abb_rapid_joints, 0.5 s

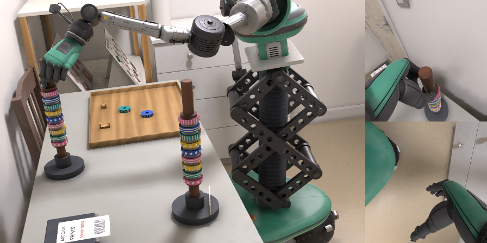R joints 37 68 -121 98 -158 35 -73, 5 -358 517, -69 16 -70, 60 -42 -68, 96, tips 15 -12 123, 21 106 124, 4 106 125, -13 107 122, -28 104 102. L joints 82 54 -52 60 40 -72 79, 678 537 1048, 43 -14 -89, -34 -94 -2, 11, tips 18 -26 124, 17 -60 125, 7 -45 63, -10 -43 56, -22 -41 51. Torso joints 240. Base. Camera 243 1762 1460, 5 -91 -41, -100 -2 -7
T_ROB_R: MoveAbsJ [36.6,67.7,-121.3,98.4,-157.9,34.7,-72.7], vmax, fine, tool0;
T_ROB_R: g_MoveTo 96.0;
T_ROB_R: Set_thumb [15.0,-12.1,123.1];
T_ROB_R: Set_index [21.1,105.7,124.2];
T_ROB_R: Set_middle [4.0,106.3,125.3];
T_ROB_R: Set_ring [-12.5,106.7,121.6];
T_ROB_R: Set_little [-28.1,104.4,102.2];
T_ROB_L: MoveAbsJ [81.8,54.1,-51.7,60.0,40.2,-71.5,79.0], vmax, fine, tool0;
T_ROB_L: g_MoveTo 11.1;
T_ROB_L: Set_thumb [17.9,-26.4,124.2];
T_ROB_L: Set_index [16.7,-59.8,125.2];
T_ROB_L: Set_middle [6.7,-45.0,62.9];
T_ROB_L: Set_ring [-9.8,-43.0,55.8];
T_ROB_L: Set_little [-21.7,-41.2,50.8];
Set_torso [240.0];
Set_base [0.0,0.0,0.0];

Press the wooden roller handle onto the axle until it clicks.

T_ROB_R: MoveAbsJ [36.9,67.9,-121.3,98.8,-157.7,35.0,-72.9], vmax, fine, tool0;
T_ROB_R: Set_thumb [14.9,-12.0,123.1];
T_ROB_R: Set_index [21.1,105.6,124.3];
T_ROB_R: Set_ring [-12.6,106.7,121.6];
T_ROB_L: MoveAbsJ [82.3,53.3,-51.5,58.7,40.0,-71.8,78.2], vmax, fine, tool0;
T_ROB_L: g_MoveTo 0.0;
T_ROB_L: Set_thumb [19.2,-60.8,110.3];
T_ROB_L: Set_index [21.9,-27.7,108.7];
T_ROB_L: Set_middle [6.7,-44.5,63.1];
T_ROB_L: Set_ring [-10.2,-42.4,56.0];
T_ROB_L: Set_little [-21.4,-41.2,50.7];
Set_base [0.2,0.0,0.0];
